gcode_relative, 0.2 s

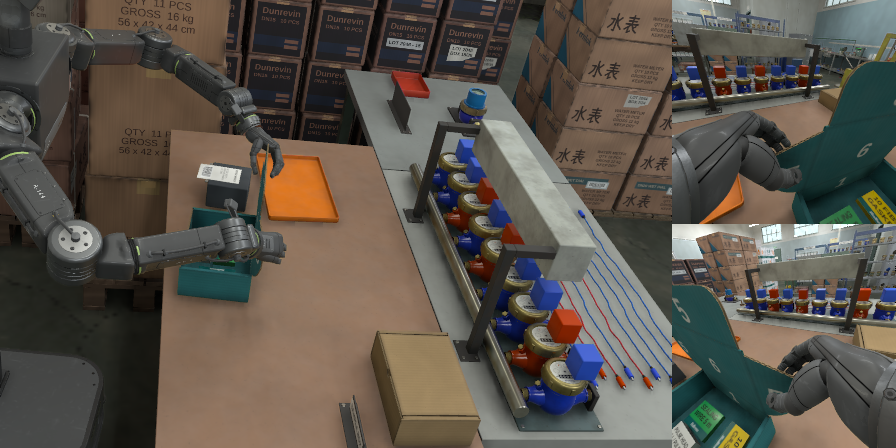R 609 -182 1036, -14 69 -71, 98 20 0, 30, tips 12 18 104, 17 61 105, 3 61 105, -10 61 103, -24 63 92. L 606 132 1035, -2 -70 -71, -100 2 0, 30, tips 13 -18 105, 18 -61 105, 3 -61 105, -10 -62 102, -23 -63 92. Base. Camera 526 -1578 2053, 14 82 -55, 98 -5 18

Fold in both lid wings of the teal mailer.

T1 G91 G1 X0.0 Y0.0 Z0.0 A0.0 B0.0 C0.0 S29.9
T2 G91 G1 X0.0 Y0.0 Z0.0 A0.0 B0.0 C0.0 S30.5
